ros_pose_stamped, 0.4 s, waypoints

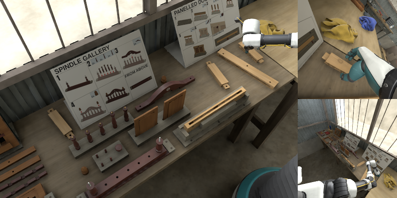R 175 -709 38, 0 0 -100, -90 -43 0, 57, tips 15 11 124, 23 83 125, 6 83 125, -10 41 66, -21 39 59. Base. Camera 819 276 1051, -5 -57 -82, -100 9 0
pose: {position: {x: 0.1746, y: -0.7091, z: 0.0380}, orientation: {x: -0.845, y: 0.535, z: 0.000, w: 0.001}}
gripper: {position: 0.0569}
thumb: {thumb_x: 0.0151, thumb_y: 0.0110, thumb_z: 0.1242}
index: {index_x: 0.0234, index_y: 0.0832, index_z: 0.1255}
middle: {middle_x: 0.0064, middle_y: 0.0826, middle_z: 0.1253}
ring: {ring_x: -0.0098, ring_y: 0.0406, ring_z: 0.0664}
little: {little_x: -0.0213, little_y: 0.0385, little_z: 0.0591}
base: {forward: 0.0000, left: 0.0000, turn_left: 0.000}

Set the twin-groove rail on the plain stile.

pose: {position: {x: 0.1752, y: -0.7081, z: 0.0171}, orientation: {x: -0.845, y: 0.535, z: -0.002, w: 0.000}}
gripper: {position: 0.0429}
thumb: {thumb_x: 0.0151, thumb_y: 0.0177, thumb_z: 0.1243}
index: {index_x: 0.0234, index_y: 0.0746, index_z: 0.1255}
middle: {middle_x: 0.0064, middle_y: 0.0742, middle_z: 0.1253}
ring: {ring_x: -0.0098, ring_y: 0.0406, ring_z: 0.0659}
little: {little_x: -0.0206, little_y: 0.0386, little_z: 0.0586}
base: {forward: 0.0000, left: -0.0001, turn_left: 0.000}
